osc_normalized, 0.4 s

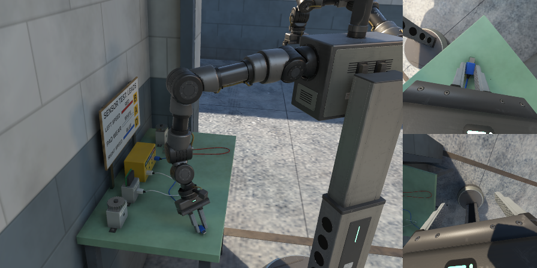R 549 -111 436, 0 0 -100, 0 -100 0, 110. L -43 611 18, -39 -21 -89, -17 97 -16, 21. Camera -951 981 869, 83 -33 -44, -36 -93 3

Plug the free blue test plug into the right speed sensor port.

[0.000, 0.000, 0.000, 0.000, 0.000, 0.000, -1.00, 0.001, -0.019, -0.010, 0.212, 0.036, -0.001, 0.62]
